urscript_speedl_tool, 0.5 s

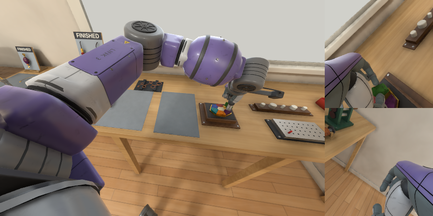R 650 227 -94, 0 100 0, 99 0 -11, 16, tips 17 25 107, 17 69 108, 6 43 74, -10 40 66. L 294 339 349, 0 100 0, -47 0 -88, 10, tips 18 -29 107, 18 -63 108, 6 -45 63, -10 -43 56. Base. Head 40 46. Camera 393, 0 71 70, 100 0 0

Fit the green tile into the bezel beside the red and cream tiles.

speedl(in_tool([0.000, 0.000, 0.000, 0.00, 0.00, 0.00]), a=5) # right
rq_move(211) # right
set_thumb([0.000, 0.000, 0.000]) # right
set_index([0.000, 0.000, 0.000]) # right
set_middle([0.000, 0.000, 0.000]) # right
set_ring([0.000, 0.000, 0.000]) # right
speedl(in_tool([0.000, 0.001, 0.013, -0.09, 0.04, 0.00]), a=5) # left
rq_move(255) # left
set_thumb([0.000, 0.000, 0.000]) # left
set_index([0.000, 0.000, 0.000]) # left
set_middle([0.000, 0.000, 0.000]) # left
set_ring([0.000, 0.000, 0.000]) # left
set_base([0.000, 0.000, 0.000])
set_head([0.00, 0.00])
